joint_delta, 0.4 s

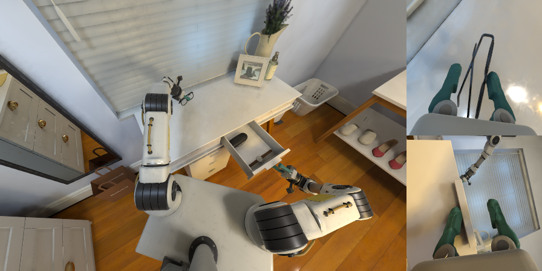R joints 64 92 20 74 -136 -109 102, 365 -298 98, 20 91 36, -29 -29 91, 42. L joints 16 60 -9 59 48 46 111, 670 311 179, 51 -27 -82, -38 -92 7, 41. Torso joints 551. Camera 13 17 788, 54 14 -83, 25 -97 0

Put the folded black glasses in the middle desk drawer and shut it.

R501499501501501496499498 L491475510548506475483492
